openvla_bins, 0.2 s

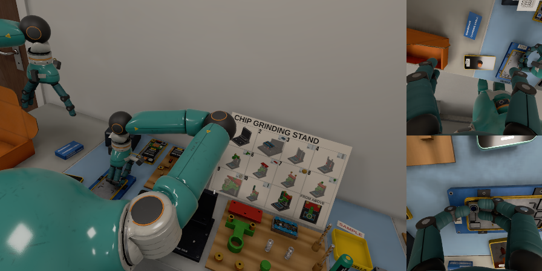R -284 157 910, -16 83 54, -30 48 -83, 12, tips 0 -16 129, 12 14 130, -12 14 130. L -488 -90 826, -16 83 54, 98 21 -4, 126, tips 0 75 145, 12 -74 147, -12 -74 147. Base. Camera 687, 16 -83 -54

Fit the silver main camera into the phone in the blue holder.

128 129 129 128 128 128 0 128 125 130 128 130 130 128 130 130 128 128 128 128 128 128 255 128 128 128 128 128 128 128 128 128 128 128 128
